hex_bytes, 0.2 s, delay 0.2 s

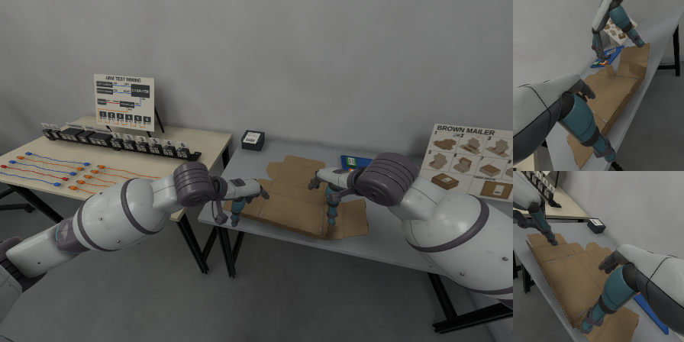R 213 473 388, -1 100 5, -19 -5 98, 119, tips 22 -14 152, 30 125 155, 6 126 154. L -18 511 385, 13 99 11, -75 17 -64, 85, tips 22 14 152, 22 -130 153, 8 -54 93. Base. Camera 655, 0 66 75, 100 0 0

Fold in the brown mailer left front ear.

8CA7858E48327F99631C47FF86280B7FE7AA80980079A7FF7AD81885A8008098386537FF79880280184C80E800800800800800800
